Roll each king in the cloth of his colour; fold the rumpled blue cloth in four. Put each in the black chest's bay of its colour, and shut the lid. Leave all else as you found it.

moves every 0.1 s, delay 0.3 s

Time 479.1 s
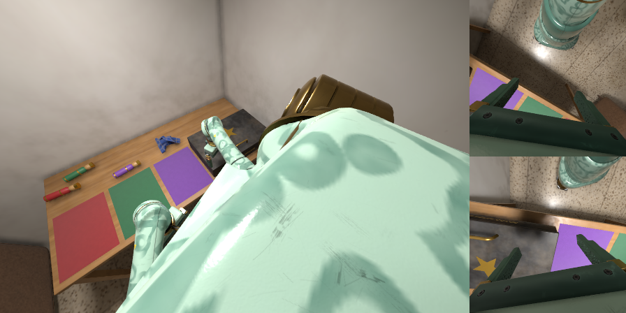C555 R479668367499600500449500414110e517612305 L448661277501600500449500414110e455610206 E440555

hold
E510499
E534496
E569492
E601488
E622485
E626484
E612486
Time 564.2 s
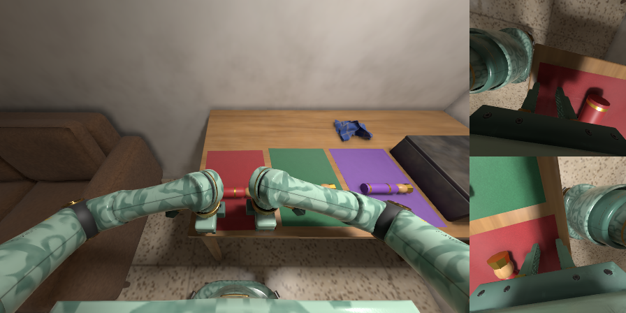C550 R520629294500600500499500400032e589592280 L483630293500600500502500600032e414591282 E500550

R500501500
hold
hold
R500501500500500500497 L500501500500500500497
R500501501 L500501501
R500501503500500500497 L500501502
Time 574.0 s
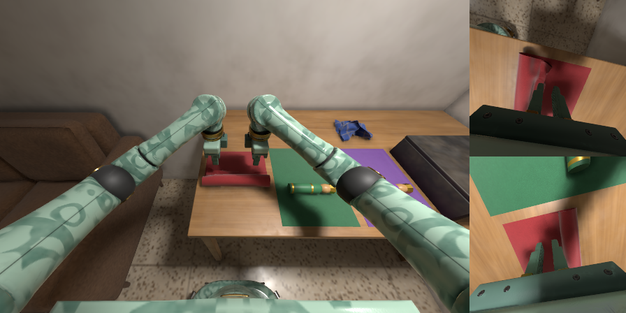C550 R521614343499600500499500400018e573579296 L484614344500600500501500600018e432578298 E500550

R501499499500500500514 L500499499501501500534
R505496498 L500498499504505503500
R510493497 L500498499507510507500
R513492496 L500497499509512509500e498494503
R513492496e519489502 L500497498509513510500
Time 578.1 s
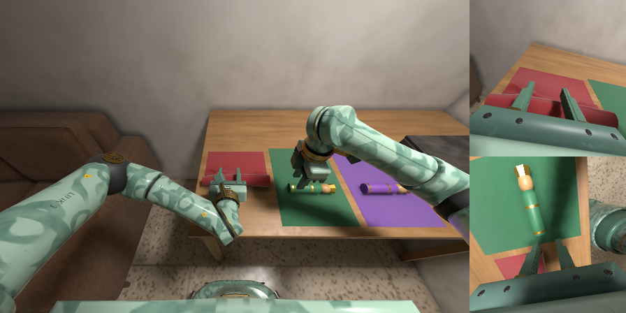C550 R550606315500600499499499400032e611570281 L496618335502531595600500498052e432572301 E500550

L500503499
L500501499
hold
hold
hold
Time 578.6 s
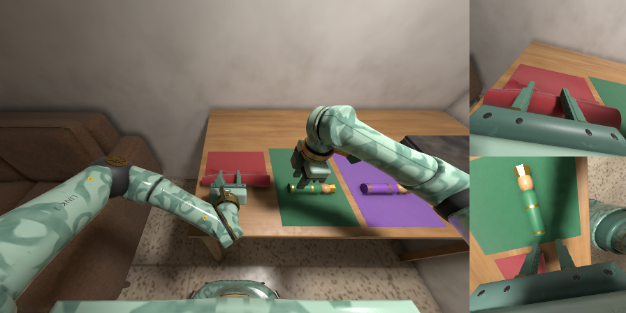C550 R550606315500600500499500400032e611570281 L496621334502531595600500498052e432574301 E500550

hold
L500501499
L500502499
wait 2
L500503505
L500504512
L499504516
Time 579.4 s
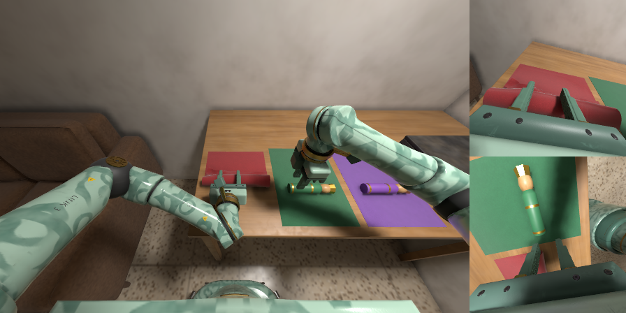C550 R550606315500600500499500400032e611570281 L496621334501530595600500499052e433575300 E500550

L499505516
L499505516
L499506515e505490506
L499506515
L499505515
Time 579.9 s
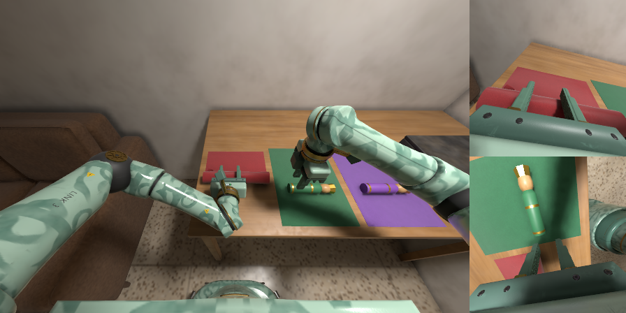C550 R550606315500600500499500400032e611570281 L496621341502530595600500498052e433571302 E500550

L499505515
L499506516
L499507517
L499508516
R500500500 L499508515
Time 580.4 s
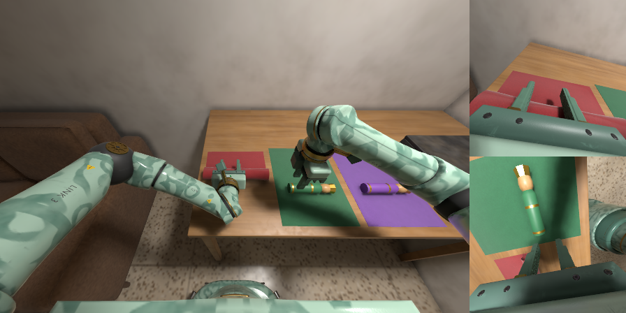C550 R550605315500600500499500400032e612570282 L496622349502530595600499498052e436567305 E500550

L499507514
L499506509
hold
hold
hold
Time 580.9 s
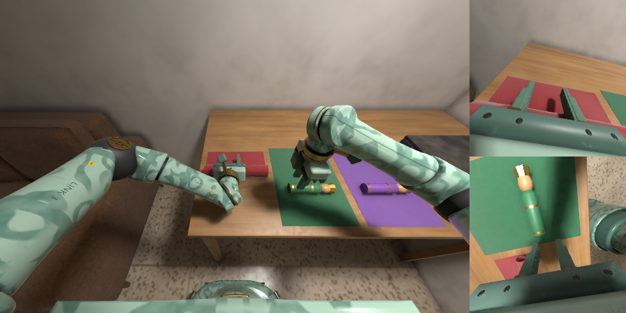C550 R550605315500600500499500400032e612570282 L497623358502531595600500498052e438564306 E500550

L498501499
L498497499
L499494499
L500491497
L500490489e498497500
L500491481e496500499
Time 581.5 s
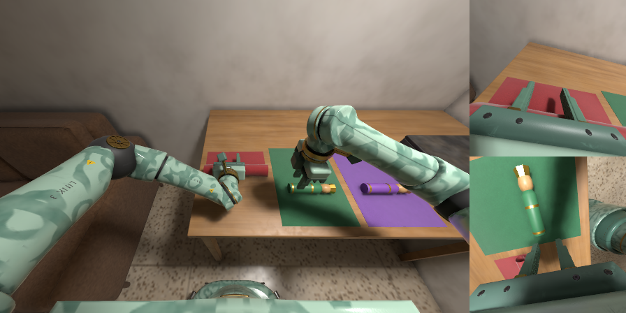C550 R550605315500600499499499400032e612570281 L496623357502532595600500498052e437563306 E500550

L499492477e495504498
L499495478
L500498485
L500502492
L500505497
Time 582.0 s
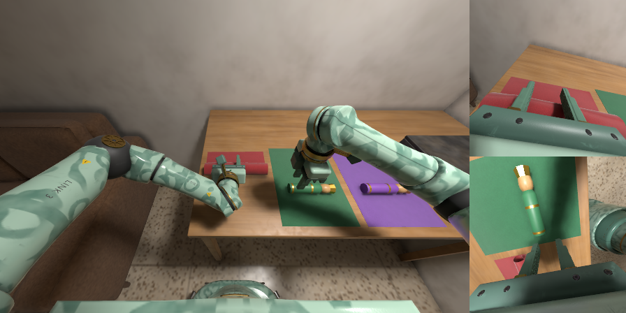C550 R550606315500600500499500400032e611570281 L496619351502531595600500498052e435563306 E500550

L500507499
L500506504
L500504508
L500504511
L500505514
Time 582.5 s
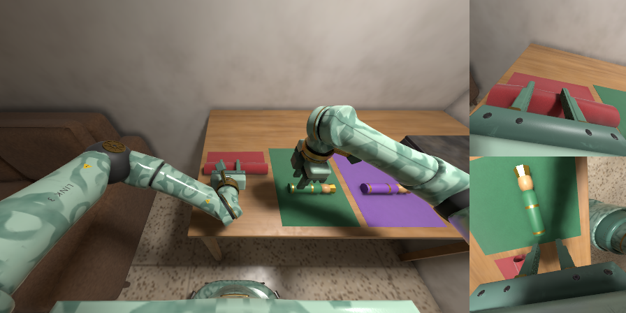C550 R550605315500600500499500400032e612570281 L496620346502530595600500498052e435566304 E500550

L500506516
L500506517
L500505517
L499505517
L499505517
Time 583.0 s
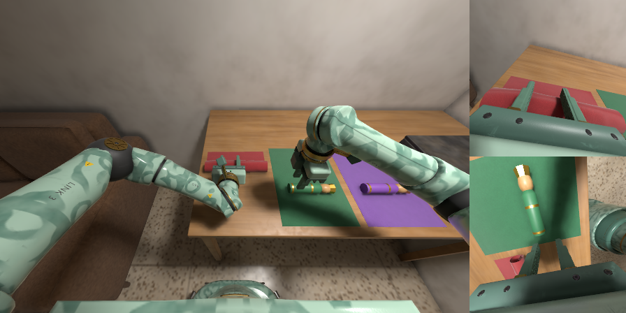C550 R550606315500600500499500400032e611570281 L496621353501530595600500499052e436564305 E500550

L500506517e508494502
L500506516
L499505514
L499505513
L499505512e502504499
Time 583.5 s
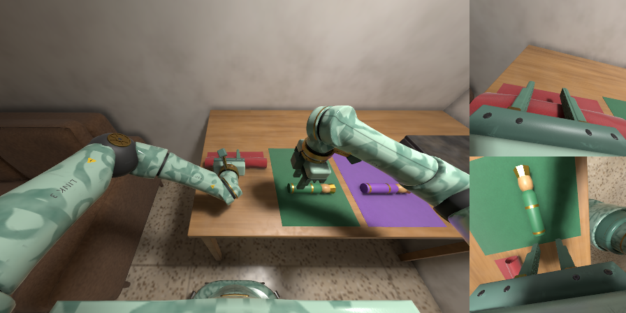C550 R550606315500600500499500400032e611570281 L496622363501530595600500498052e439562306 E500550

L499505507e500505499
hold
hold
hold
L499501499
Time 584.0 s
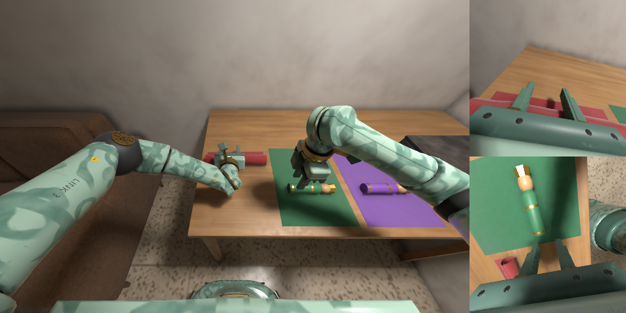C550 R550606315500600500499500400032e611570281 L497623369501531595600500499052e441561306 E500550

L499498498
L499495498
L500493496
L500491489
L500491482
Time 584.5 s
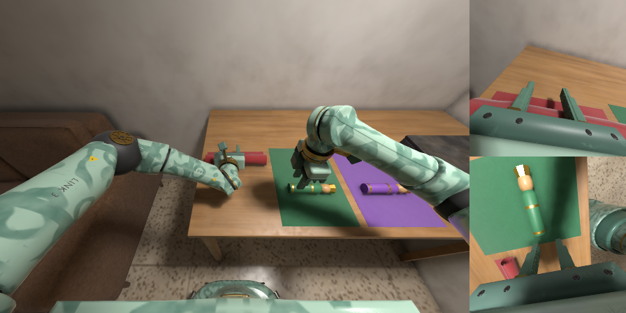C550 R550605315500600499499499400032e611570281 L496623368502531595600500498052e440561306 E500550

L499493478
L499495478
L500498485
L500501493
L500505498
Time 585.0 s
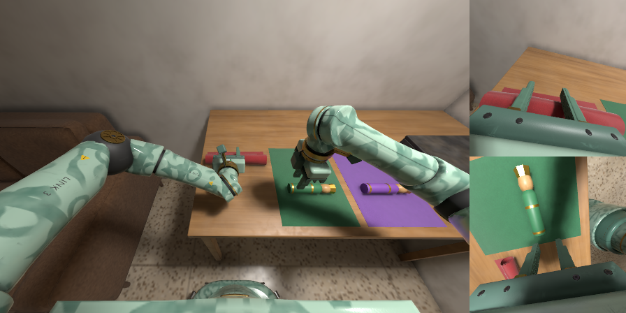C550 R550605315500600500499500400032e612570281 L496619361502531595600500498052e437561306 E500550

L500507500
L500505504
L500504509
L500504514e507495502
L500505517e508494503
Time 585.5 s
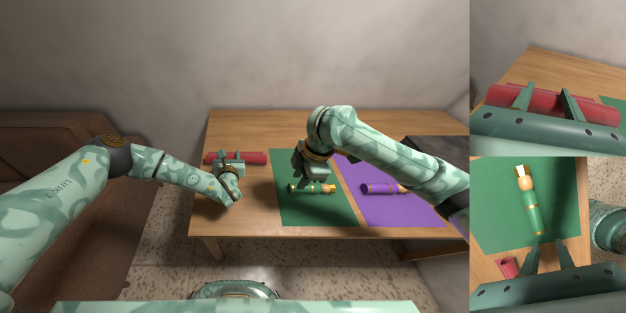C550 R550605315500600500499500400032e612570281 L496620359502530595600500498052e436563306 E500550

L500506518
L500506519
L500506519
L500505519499500500500
L500504518
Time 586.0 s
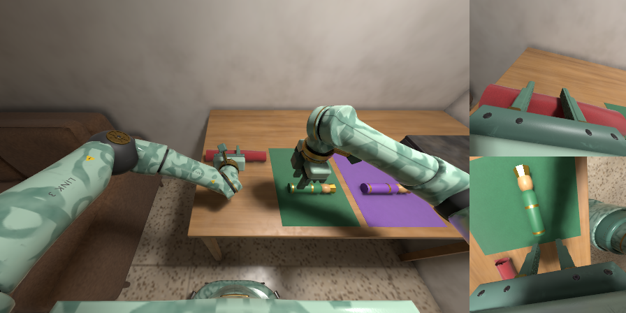C550 R550605315500600500499500400032e612570281 L496621368501530595600500499052e440561307 E500550

L500505517e503507498
L500504515e502507497
L500503512
L500502507
hold
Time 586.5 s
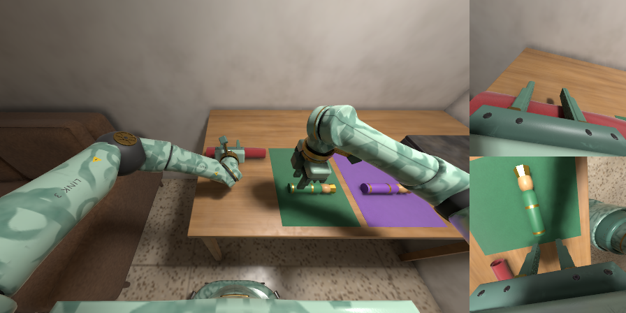C550 R550605315500600500499500400032e612570281 L497623377501530595600500499052e442561306 E500550

hold
hold
L500499502
L500497504
L500495504
L500493501
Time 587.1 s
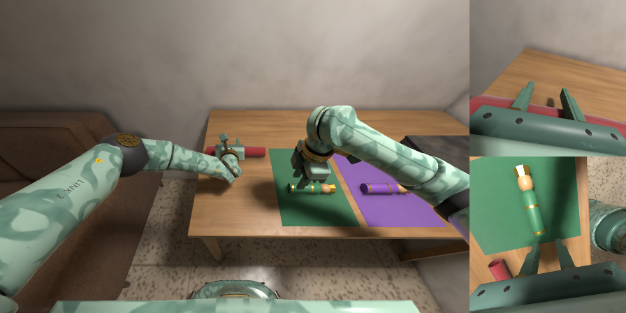C550 R550606315500600500499500400032e611570281 L497623379501531595600500499052e443562306 E500550

L499492493
L499492485
L500493481
L500495481
L500499487
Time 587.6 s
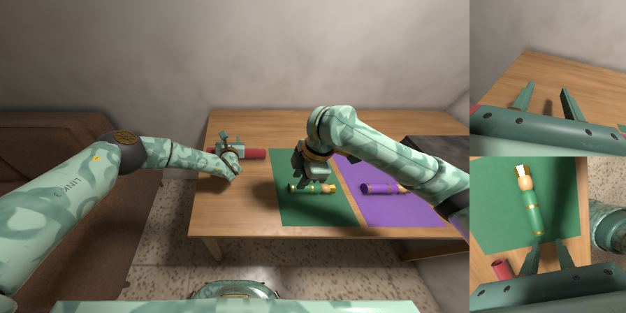C550 R550605315500600500499500400032e611570281 L497621380502531595600500498052e442561306 E500550

L500502494
L500505498
L500506499
L500505503
L500503509
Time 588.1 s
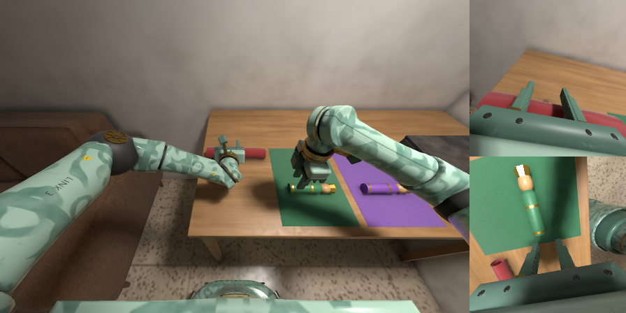C550 R550606315500600500499500400032e612570281 L497619372502531595600500498052e438561306 E500550

L500501513
L500501515
L500501516
L500502517e511497501
L500502517
